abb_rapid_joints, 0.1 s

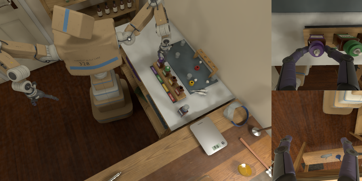R joints -14 140 24 126 -58 37 65, 301 -363 185, 0 0 -100, 0 100 0, 126, tips 0 -74 146, 0 74 147. L joints 39 134 -44 135 -67 25 -57, 131 523 130, 0 0 -100, 97 23 0, 35, tips 0 26 146, 0 -26 146. Torso joints 475. Base. Camera 823 144 1145, -42 10 -90, 25 97 -1
T_ROB_R: MoveAbsJ [-13.5,140.0,23.5,125.8,-57.7,37.3,64.6], vmax, fine, tool0;
T_ROB_R: g_MoveTo 126.1;
T_ROB_R: Set_thumb [0.0,-74.4,146.1];
T_ROB_R: Set_index [0.0,73.6,146.7];
T_ROB_L: MoveAbsJ [39.5,133.8,-44.3,134.6,-66.8,24.7,-56.5], vmax, fine, tool0;
T_ROB_L: g_MoveTo 34.5;
T_ROB_L: Set_thumb [0.0,25.6,145.6];
T_ROB_L: Set_index [0.0,-25.5,146.3];
Set_torso [475.3];
Set_base [0.0,0.0,0.0];

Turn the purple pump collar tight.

T_ROB_L: MoveAbsJ [39.4,134.0,-44.0,134.6,-66.9,25.0,-57.2], vmax, fine, tool0;
T_ROB_L: g_MoveTo 40.1;
T_ROB_L: Set_thumb [0.0,29.7,145.6];
T_ROB_L: Set_index [0.0,-29.0,146.3];
Set_base [-0.1,0.0,0.0];
